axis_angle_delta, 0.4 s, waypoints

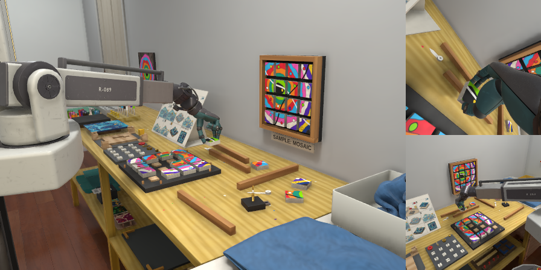R 606 455 895, 9 -20 -98, 93 37 1, 46, tips 15 14 122, 23 74 123, 6 75 123, -8 29 65, -17 31 56. Base. Camera 271 -889 1289, 21 94 -26, 97 -23 -4

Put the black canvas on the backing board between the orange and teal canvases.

position: -13.9 -1.2 -0.3; rotation: -0.07 0.08 -0.99 5.1; gripper: 3.1; thumb: 0.2 2.5 -0.7; index: -0.1 -1.8 -0.4; middle: 0.0 -1.4 -0.4; ring: 0.0 0.0 -0.1; little: 0.0 0.0 0.0
base: 0.0 0.0 0.0
